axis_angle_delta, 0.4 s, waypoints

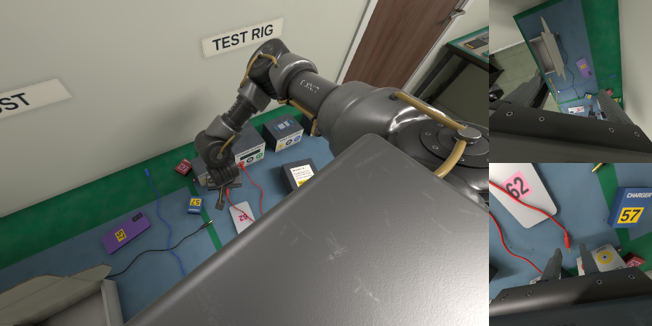R 434 -212 55, 22 -11 -97, 50 86 2, 34. L 479 281 481, 0 -1 -100, 76 -65 0, 110. Base. Camera 105 -42 770, 43 -34 -84, -62 -79 0

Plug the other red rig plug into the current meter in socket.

right position: -0.1 -0.2 0.0; rotation: -0.26 0.11 0.96 43.3
left position: 0.0 -0.1 0.1; rotation: 0.78 -0.40 -0.48 0.4
base: 0.0 0.0 0.0
